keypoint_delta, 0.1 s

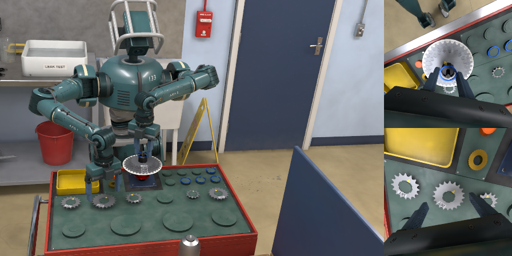R -229 890 1271, 0 100 0, 77 0 63, 98. L -111 813 1439, 0 100 -1, 93 -1 -37, 40. Base. Camera 1898, 4 43 90, 100 -9 0

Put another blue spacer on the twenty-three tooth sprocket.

R500508500501501501502499500 L500501500492500503508500497 B500500500
